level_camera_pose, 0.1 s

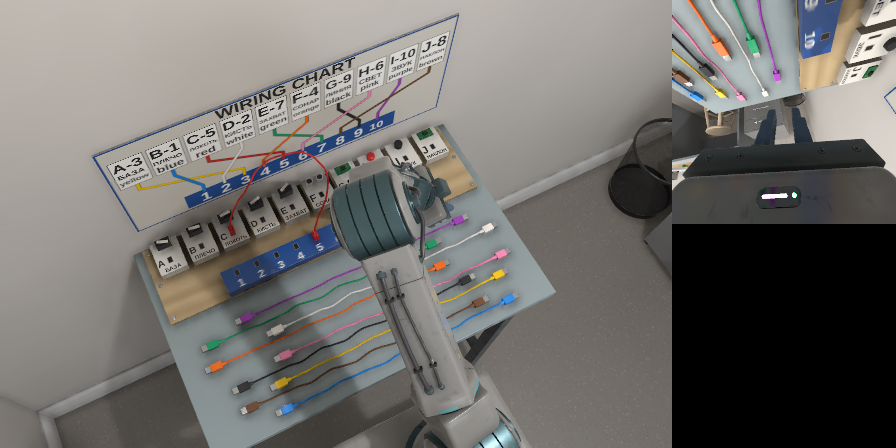R 234 1214 635, 52 80 30, -36 -12 93, 22. Base. Camera 1358, 1 90 43, 100 -1 0
R558804409552580530464488593022 B500500500

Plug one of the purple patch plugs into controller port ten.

R566813412564569534459493591022
